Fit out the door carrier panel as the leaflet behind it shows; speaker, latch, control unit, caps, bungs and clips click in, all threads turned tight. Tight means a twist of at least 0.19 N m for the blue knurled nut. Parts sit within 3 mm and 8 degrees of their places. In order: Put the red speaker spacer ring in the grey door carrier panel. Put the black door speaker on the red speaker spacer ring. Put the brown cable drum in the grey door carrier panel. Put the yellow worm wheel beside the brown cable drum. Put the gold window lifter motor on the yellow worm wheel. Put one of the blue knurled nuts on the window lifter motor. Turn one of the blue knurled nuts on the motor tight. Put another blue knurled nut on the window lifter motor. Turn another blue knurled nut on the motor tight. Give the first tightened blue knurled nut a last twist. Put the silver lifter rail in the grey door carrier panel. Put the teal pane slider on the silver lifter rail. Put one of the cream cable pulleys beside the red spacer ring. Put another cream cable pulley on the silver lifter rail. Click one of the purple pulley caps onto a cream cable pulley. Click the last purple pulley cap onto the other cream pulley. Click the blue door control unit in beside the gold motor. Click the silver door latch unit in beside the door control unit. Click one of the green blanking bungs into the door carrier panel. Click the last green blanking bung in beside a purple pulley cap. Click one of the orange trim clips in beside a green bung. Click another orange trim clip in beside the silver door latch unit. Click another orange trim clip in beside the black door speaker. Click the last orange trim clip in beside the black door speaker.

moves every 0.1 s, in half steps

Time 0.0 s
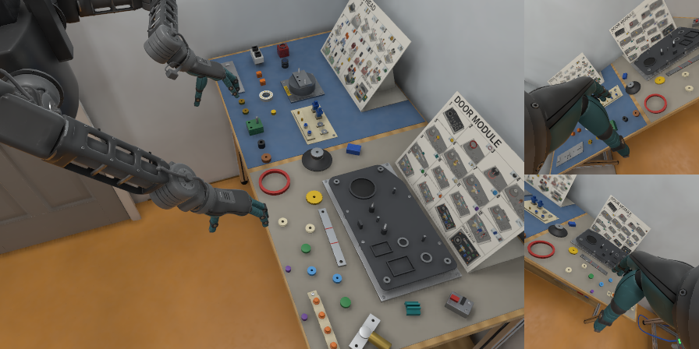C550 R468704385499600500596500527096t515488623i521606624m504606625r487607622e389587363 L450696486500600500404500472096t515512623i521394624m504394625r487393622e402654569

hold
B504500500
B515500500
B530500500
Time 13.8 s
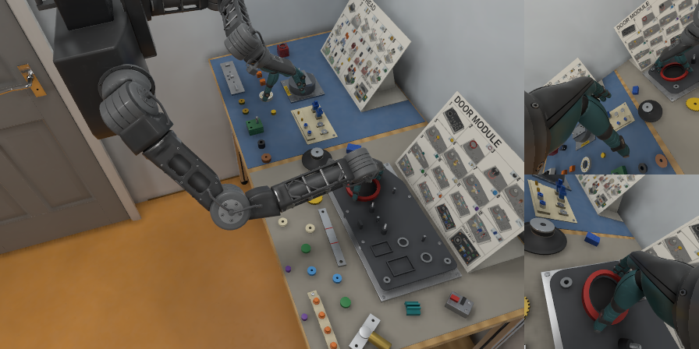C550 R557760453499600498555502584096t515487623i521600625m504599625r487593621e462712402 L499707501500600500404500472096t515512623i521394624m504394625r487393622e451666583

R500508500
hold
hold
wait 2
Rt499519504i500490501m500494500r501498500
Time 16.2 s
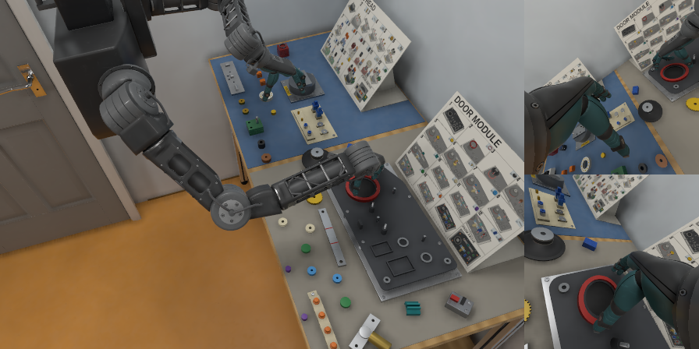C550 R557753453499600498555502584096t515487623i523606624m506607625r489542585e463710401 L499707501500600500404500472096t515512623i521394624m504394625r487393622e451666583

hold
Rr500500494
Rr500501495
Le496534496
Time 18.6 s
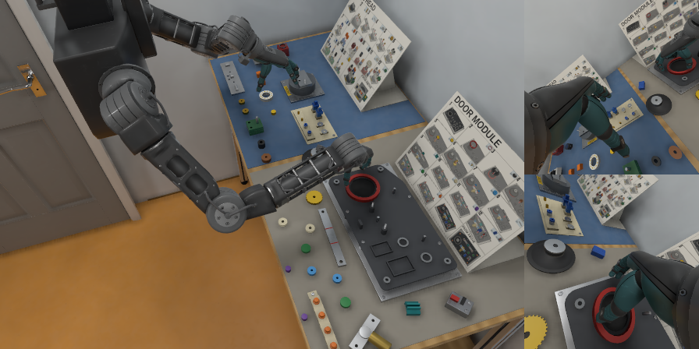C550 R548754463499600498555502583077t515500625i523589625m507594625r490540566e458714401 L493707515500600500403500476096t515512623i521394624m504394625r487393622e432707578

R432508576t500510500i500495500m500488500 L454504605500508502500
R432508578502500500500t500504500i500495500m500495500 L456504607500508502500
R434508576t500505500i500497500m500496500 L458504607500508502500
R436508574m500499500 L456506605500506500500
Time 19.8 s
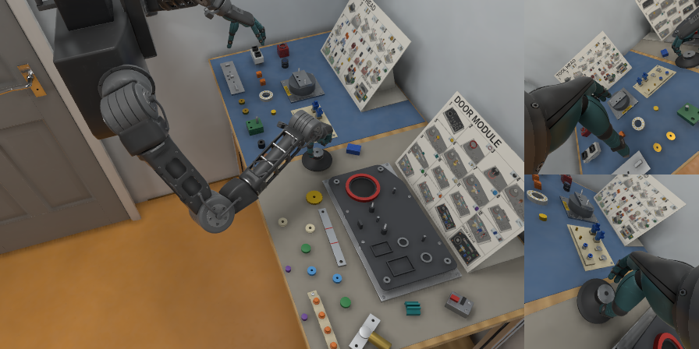C550 R523757491499600500555500583055t515512625i523582625m506582625r490540566e449723407 L468710576500600499400500491096t515512623i521394624m504394625r487393622e369690623

R496502504 L498500502500500500500 B500500500
L496498504
hold
L498500502500500500500
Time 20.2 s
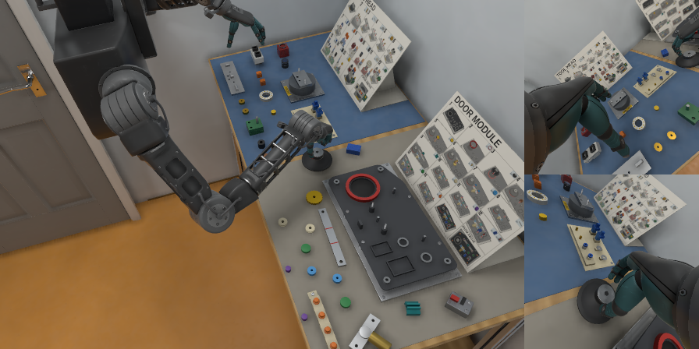C550 R523757491500600500555500583055t515512625i523582625m506582625r490540566e449723407 L468710577500600499400500491096t515512623i521394624m504394625r487393622e370690622

hold
hold
Le504514492
Le505524488
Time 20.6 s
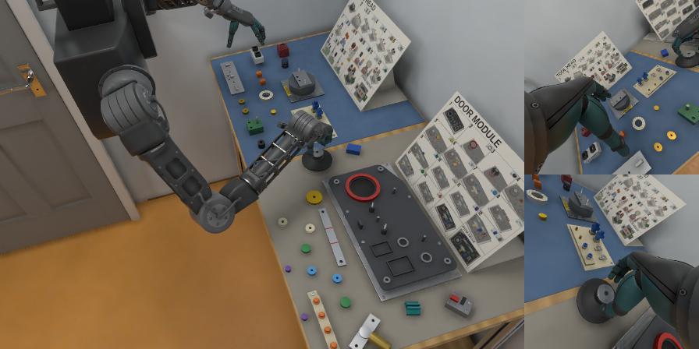C550 R523757491500600500555500583055t515512625i523582625m506582625r490540566e449723407 L467710577500600499400500491096t515512623i521394624m504394625r487393622e369691622

L500500500e505528486
L502500498e503518490
hold
hold
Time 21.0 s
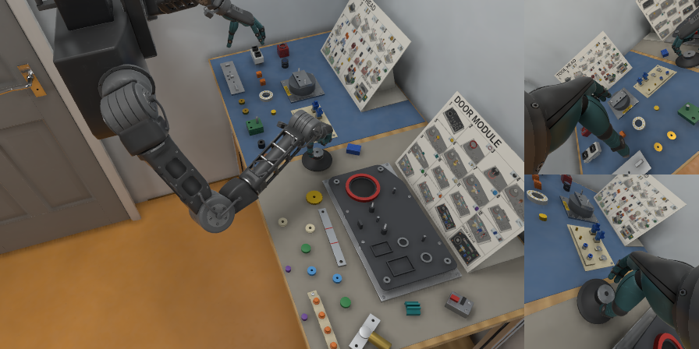C550 R523757491500600500555500583055t515512625i523582625m506582625r490540566e449723407 L467710577500600499400500491096t515512623i521394624m504394625r487393622e370695620

hold
hold
Le503518490
Le508542473
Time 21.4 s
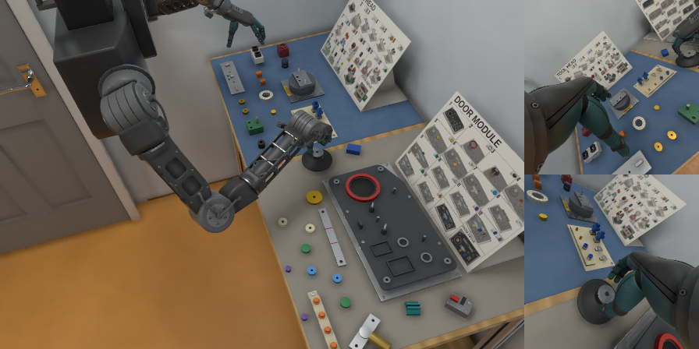C550 R523757491499600500555500583055t515512625i523582625m506582625r490540566e449723407 L467710577500600499400500491096t515512623i521394624m504394625r487393622e370696619

Le512560461
L502498500e513562455
Le515558453
Le517556451
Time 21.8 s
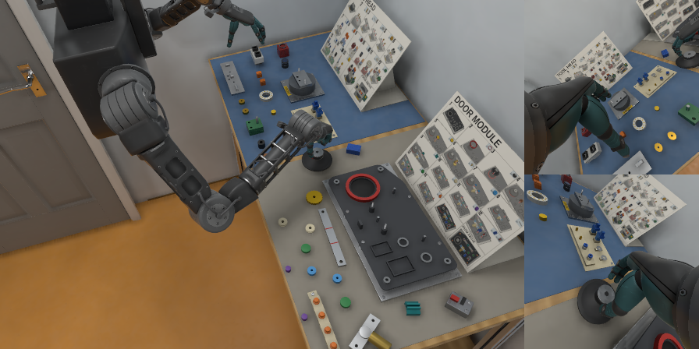C550 R523757491500600500555500583055t515512625i523582625m506582625r490540566e449723407 L467710577500600499400500491096t515512623i521394624m504394625r487393622e373708611

Le514544461
hold
hold
hold
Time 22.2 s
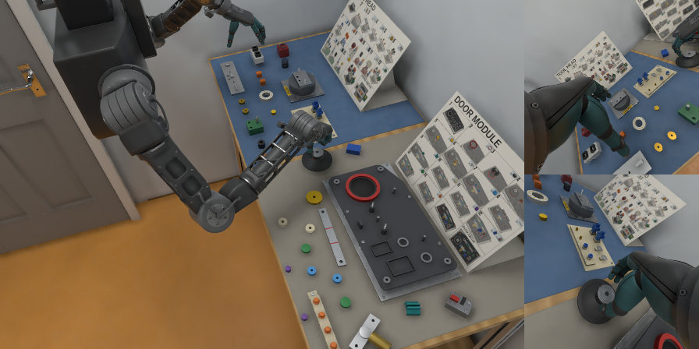C550 R523757491499600500555500583055t515512625i523582625m506582625r490540566e449723407 L467710577500600499400500491096t515512623i521394624m504394625r487393622e375713606

hold
R502510498
R502518498t500505500i500495500m500495500
R500524498
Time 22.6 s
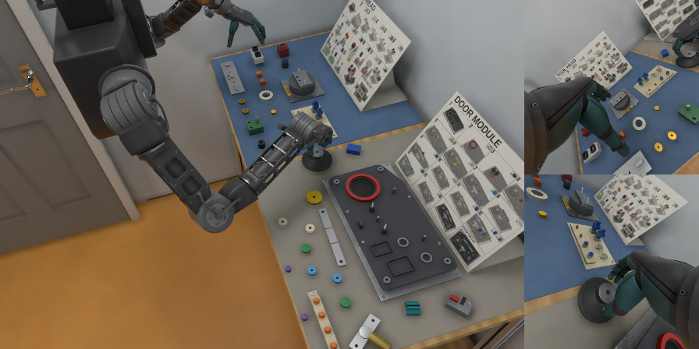C550 R524759491499600500555500583051t515514625i523580625m506580625r490540566e448723407 L467710577500600499400500491096t515512623i521394624m504394625r487393622e375713606

R500522500i500495500m500495500
R500516500t500504500i500495500m500495500
Rt500504500i500495500m500495500
Rt500504500i500495500m500495500
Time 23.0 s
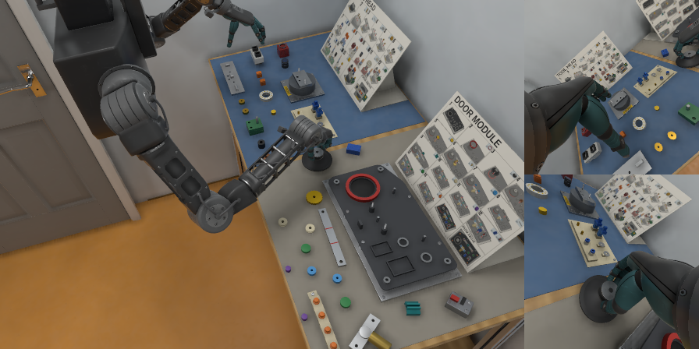C550 R524762491500600500555500583040t515519625i523574625m506574625r490540566e448724408 L467710577500600499400500491096t515512623i521394624m504394625r487393622e375713606

Rt500504500i500495500m500495500
Rt500504500i500501500m500501500
Rt500507499i500497500m500497499
Rt501522494i499490497m499490496r500500497
Rt503535488i498482495m499482494
Rt504537486i498480494m499481493r500500497
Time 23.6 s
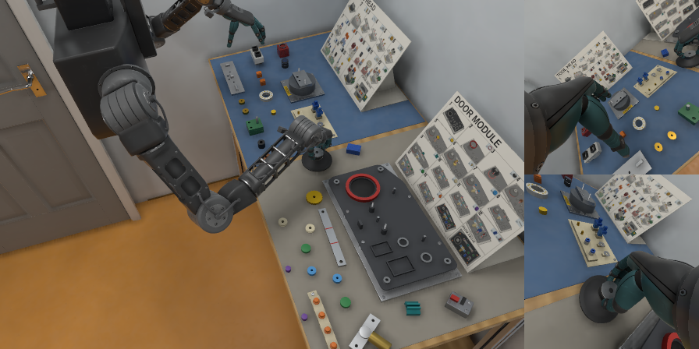C550 R523762491499600500555500583034t515523624i523571625m506572625r490540564e448724408 L467710577500600499400500491096t515512623i521394624m504394625r487393622e375713606

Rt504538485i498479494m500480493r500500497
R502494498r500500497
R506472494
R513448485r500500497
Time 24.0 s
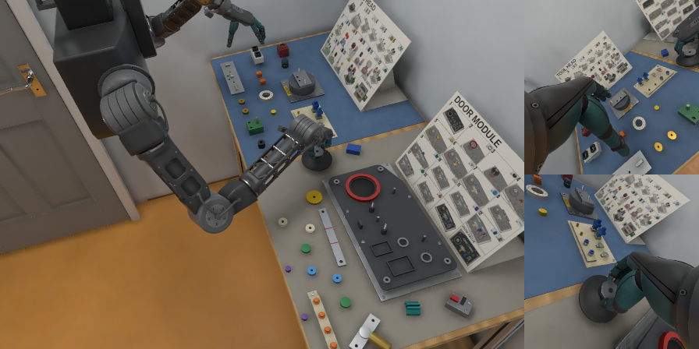C550 R524759490499600500555500583033t515523624i524571625m507572625r490540560e448723407 L467710577500600499400500491096t515512623i521394624m504394625r487393622e375713606

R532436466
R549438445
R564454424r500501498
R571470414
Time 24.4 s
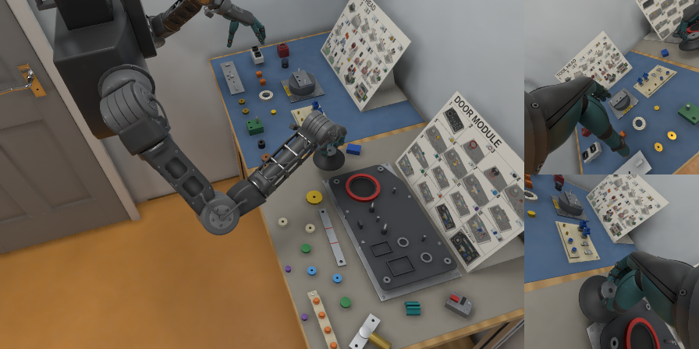C550 R532749480500600500555500583033t515523624i525571625m507572625r490540558e453719403 L467710577500600499400500491096t515512623i521394624m504394625r487393622e375713606

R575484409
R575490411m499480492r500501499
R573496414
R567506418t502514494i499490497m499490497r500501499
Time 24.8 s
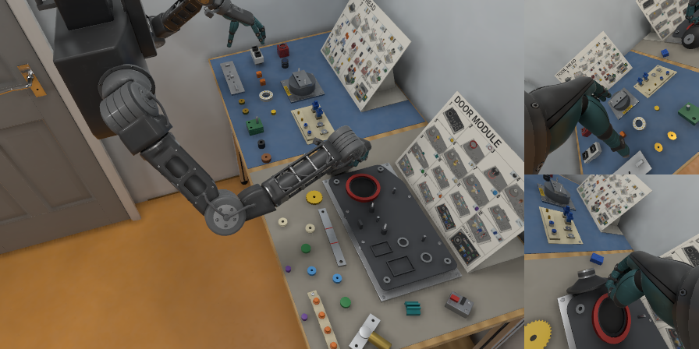C550 R549747460499600501555500584000t517551615i523557622m506554619r490542557e459713399 L467710577500600499400500491096t515512623i521394624m504394625r487393622e375713606

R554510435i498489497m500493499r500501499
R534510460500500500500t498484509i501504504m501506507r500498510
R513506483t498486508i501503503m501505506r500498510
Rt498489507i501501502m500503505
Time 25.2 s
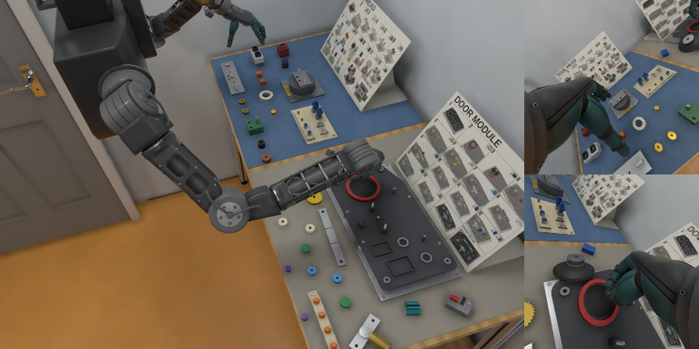C550 R555748453499600501555500584004t516540623i524560625m506557625r490540565e462710398 L467710577500600499400500491096t515512623i521394624m504394625r487393622e375713606

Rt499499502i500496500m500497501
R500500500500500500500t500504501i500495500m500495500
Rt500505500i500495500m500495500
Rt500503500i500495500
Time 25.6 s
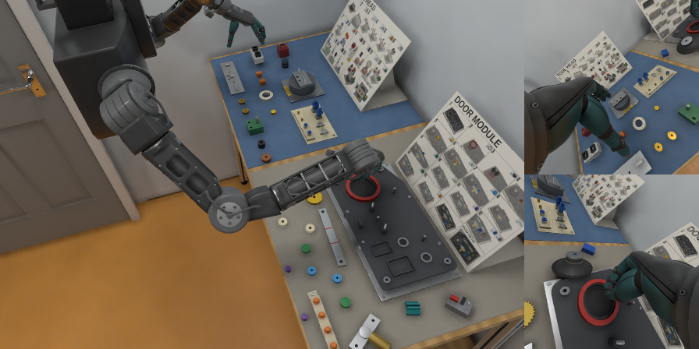C550 R555748453499600501555500584000t515542625i524555626m506552626r490540566e462710398 L467710577500600499400500491096t515512623i521394624m504394625r487393622e375713606

Ri500495500
R495502512496500498500t500497500i501501500m500503500
R486502531488500497500t500484501i502513501m500515501
R475506552482500495500t500477500i501522500m500526500
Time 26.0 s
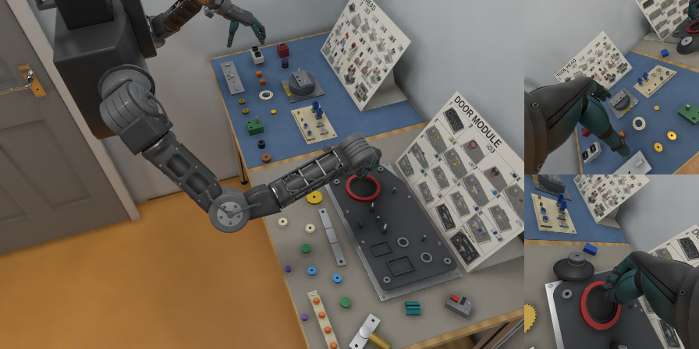C550 R554749456501600495555503583010t515534625i525559626m506560626r490540566e462710399 L467710577500600499400500491096t515512623i521394624m504394625r487393622e375713606

R472506562478500493500t500473499i500523500m500527499
R468508566475500491500i499519499
R468506570473500492500t500490499i499511499
R468508570473500492500
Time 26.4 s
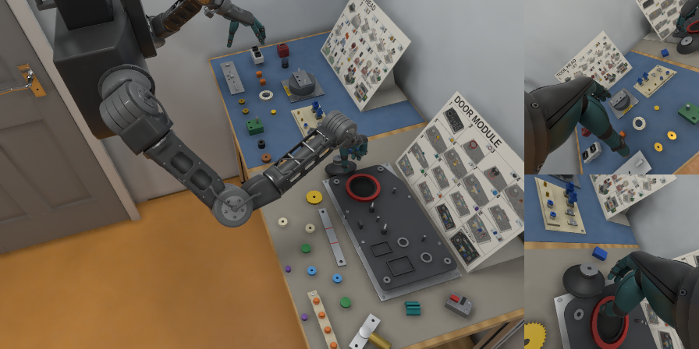C550 R547750469506597478556515582055t515512624i524581625m506582625r490540566e463712403 L467710577500600499400500491096t515512623i521394624m504394625r487393622e375713606

R468508570474500494500
R470508564476498493500
R471506560478498493500
R477504549482500493500
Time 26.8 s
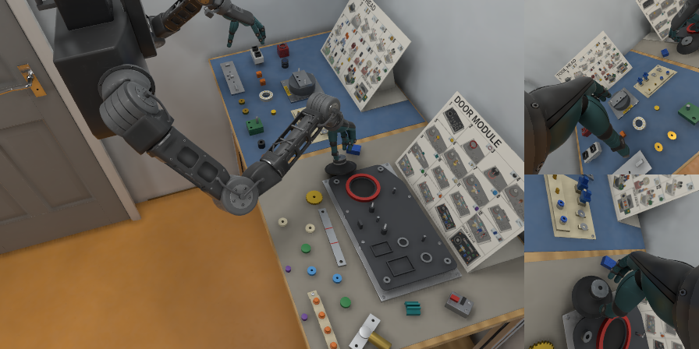C550 R542751481511592462556525579056t515511624i524582625m506583625r490540566e465713412 L467710577500600499400500491096t515512623i521394624m504394625r487393622e375713606

R482504539486500495500
R489504523490500497500
hold
hold
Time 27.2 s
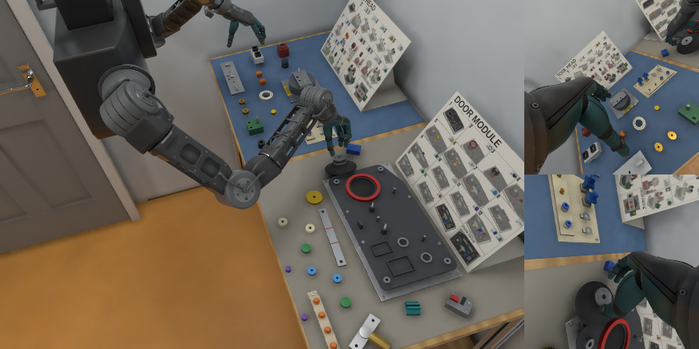C550 R540752485513589457557529577056t515511624i524582625m506583625r490540566e466714417 L467710577500600499400500491096t515512623i521394624m504394625r487393622e375713606

hold
R501512490
R503524482t500506500i500495500m500495500
R503532476
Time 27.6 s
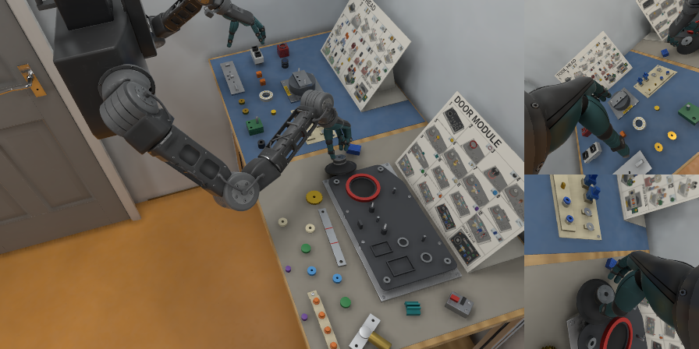C550 R540755483513589457557529577051t515514624i524580625m506580625r490540566e465714416 L467710577500600499400500491096t515512623i521394624m504394625r487393622e375713606

R503530480502500500500t500506500i500495500m500495500
R503520490t500504500i500495500m500495500
Rt500504500i500495500m500495500
Ri500495500m500495500
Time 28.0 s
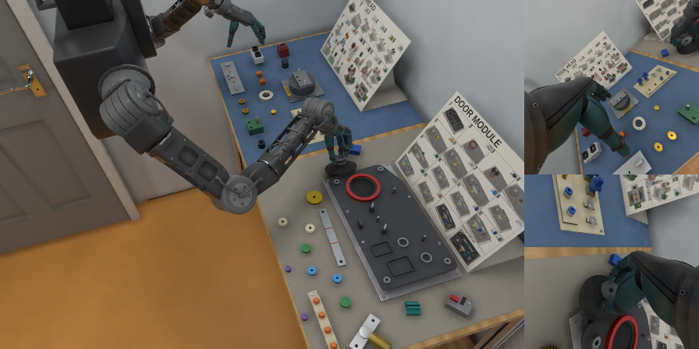C550 R541758481513590458557528577040t515519624i524574625m506574625r490540566e464715414 L467710577500600499400500491096t515512623i521394624m504394625r487393622e375713606

Rt500503500i500495500m500495500
Rt500503500i499500500m500499500
Rt500506499i499497499m500497499
Rt501521495i498490498m500491497r500500498
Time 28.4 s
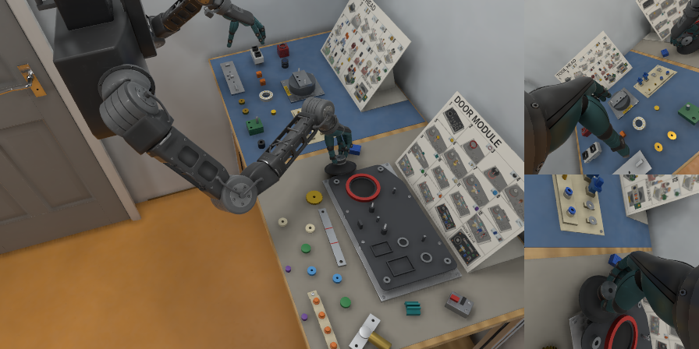C550 R541758481513590458557528577037t515521624i524573625m506573625r490540566e464715414 L467710577500600499400500491096t515512623i521394624m504394625r487393622e375713606

Rt503534489i498482496m499483494r500500497
Rt504537487i498480495m499481493
Rt504537486i498479494m499480493r500500497
R500494498r500500497
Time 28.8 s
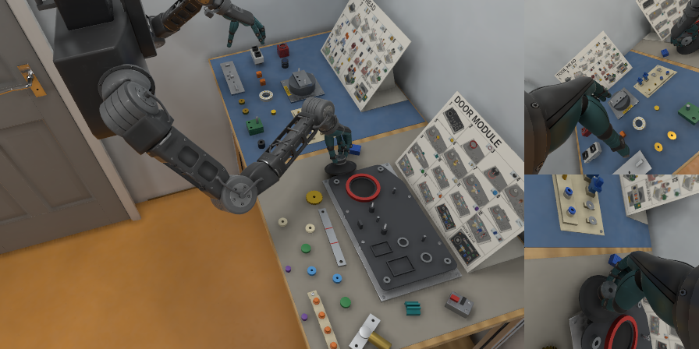C550 R541758481513590458557528577033t515523624i524571625m505571625r490540562e464715414 L467710577500600499400500491096t515512623i521394624m504394625r487393622e375713606

R502474496506500502500
R506452492514500505500i497479494r500500497
R513438479522500507500
R518438465527500508500
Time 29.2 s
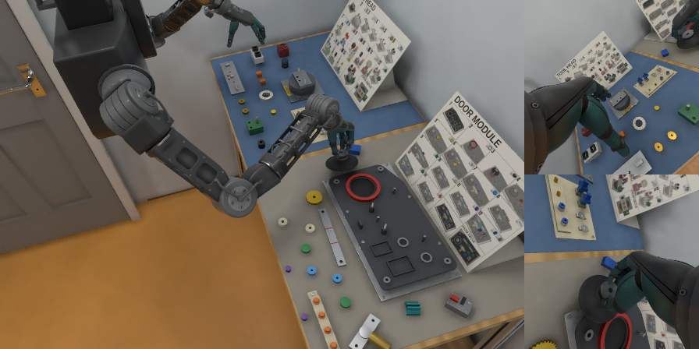C550 R542749478510594468556521580033t516523624i524571625m505571625r490540559e464714411 L467710577500600499400500491096t515512623i521394624m504394625r487393622e375713606

R527456446529500508500t503537485r500501498
R534474434531500508500
R540488426529502508500
R540492426527502508500r500501498
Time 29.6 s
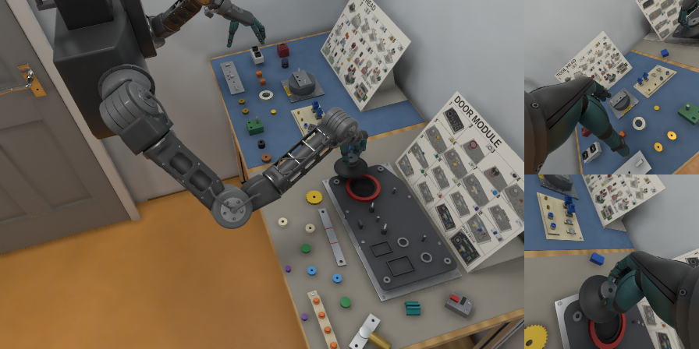C550 R548744466504599488555508583033t516523624i524572625m505571625r490541557e463711402 L467710577500600499400500491096t515512623i521394624m504394625r487393622e375713606

R540498426525500509500
R538508430522500507500
R531520444514500503500
R520526461
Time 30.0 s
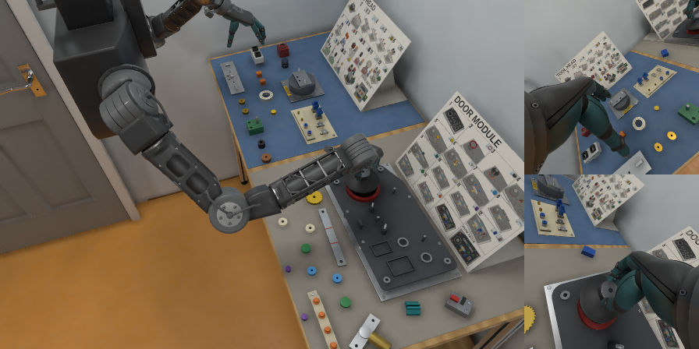C550 R555747454500600501555499584033t516523624i524572625m505571625r490542556e462710398 L467710577500600499400500491096t515512623i521394624m504394625r487393622e375713606

R511518481t502537486r500501500
hold
hold
R500498500
hold
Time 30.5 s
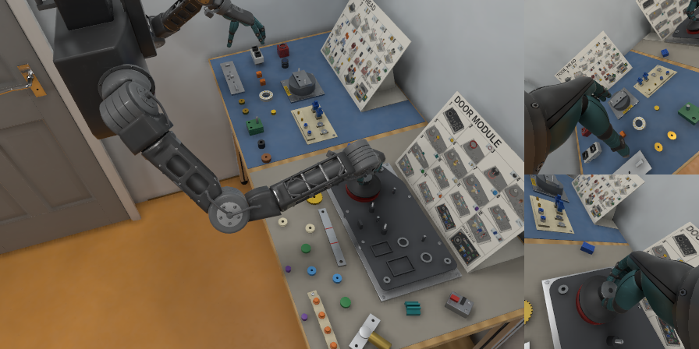C550 R556749452500600501555499584033t515523624i524571625m505571625r490543556e462709398 L467710577500600499400500491096t515512623i521394624m504394625r487393622e375713606

R500502500
R500504500500500502500
R500506500
R500504500
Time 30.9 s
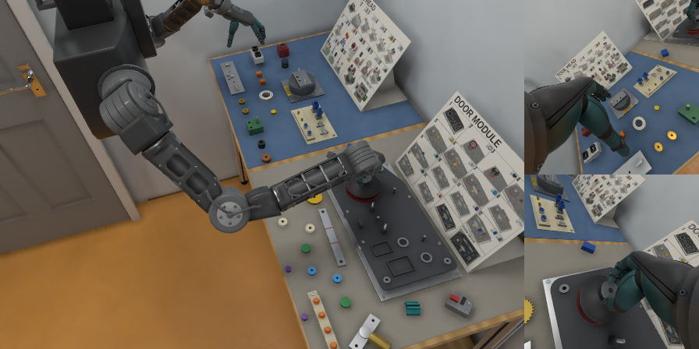C550 R556750452499600501555500584033t515523624i524571625m505571625r490543556e462710398 L467710577500600499400500491096t515512623i521394624m504394625r487393622e375713606

R500504500
R500506500
hold
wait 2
R500506498
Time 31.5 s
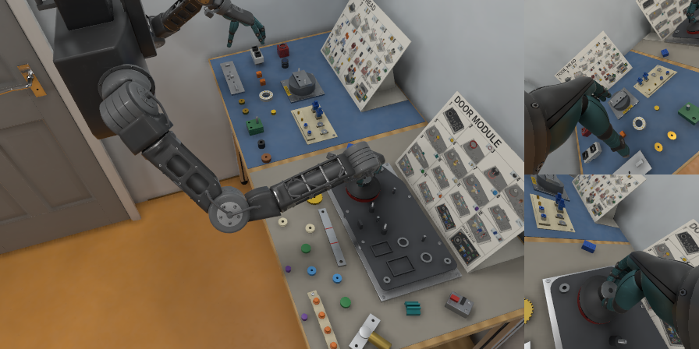C550 R556751452499600501555500584033t515523624i524571625m505571625r490543556e462710399 L467710577500600499400500491096t515512623i521394624m504394625r487393622e375713606

R498512498
R496518496
R496524494
R496528494
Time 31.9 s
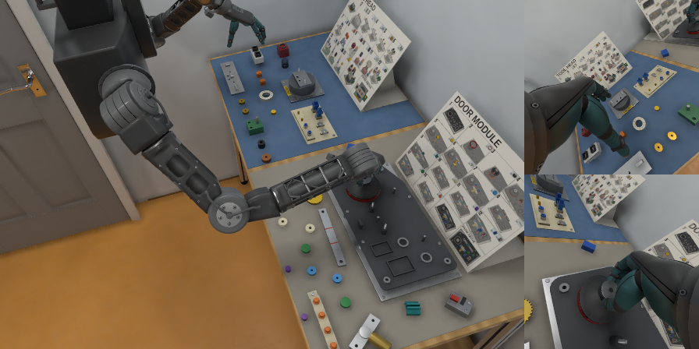C550 R556751452500600501555499584033t515523624i524571625m505571625r490543556e462710398 L468710577500600499400500491096t515512623i521394624m504394625r487393622e375713606

R494532492t504537485
R494532494
hold
hold
R496520494
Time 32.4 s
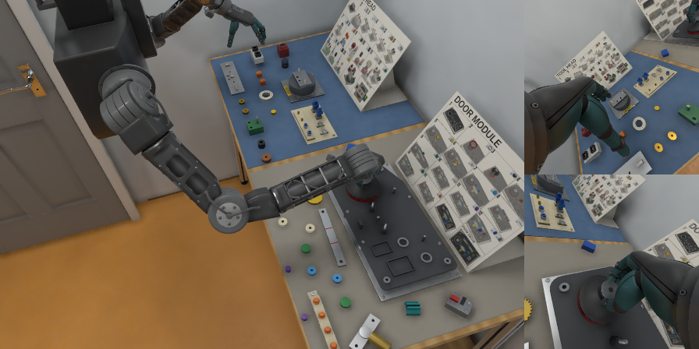C550 R556751452500600502555498584033t516523624i524571625m505570625r490543556e462710398 L468710577500600499400500491096t515512623i521394624m504394625r487393622e375713606

R496510496
R498500498
R500494500
R500494500
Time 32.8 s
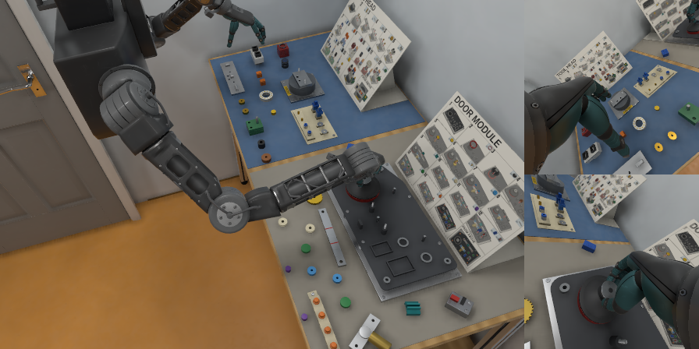C550 R556751452499600501555500584033t515523624i524571625m505571625r490543556e462710399 L467710577500600499400500491096t515512623i521394624m504394625r487393622e375713606

R500494500
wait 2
Rt502520495i499490498m500490497
R500492500t501500500i500499500m500499500
Rt500498500i500502500m500502500
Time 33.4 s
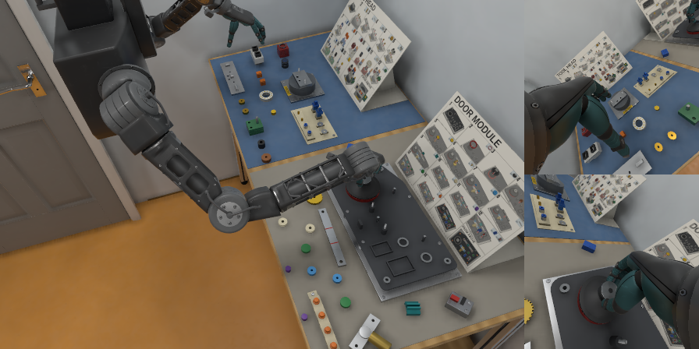C550 R556751452499600501555500584036t515521624i524572626m505572626r490543556e462710399 L467710577500600499400500491096t515512623i521394624m504394625r487393622e375713606

Rt500496500i500504500m500504500
Rt500490499i500510499m500509499r500499502
Rt500491500i500509500m501509500r500498506
Rt500495500i500504500m501505500r500497507
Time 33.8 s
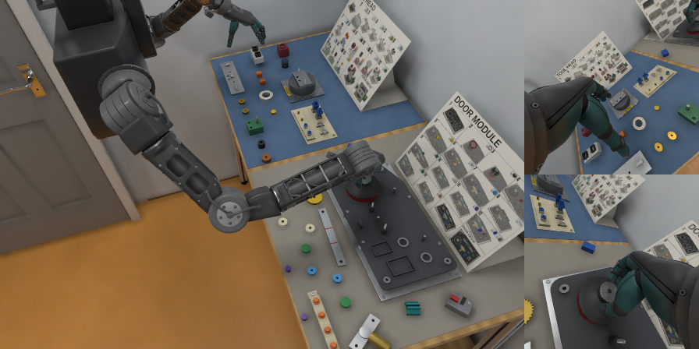C550 R556750452499600501555500584054t515512624i524582625m505581625r490541559e462710398 L467710577500600499400500491096t515512623i521394624m504394625r487393622e375713606

R500498500t500503501m501499500r500498508
R500480500t500512500i499494500m501494499r500499504
R498458500t500504500i500496500m501496500r500500503
R492436504t500511498i500494499m500495499r500501500
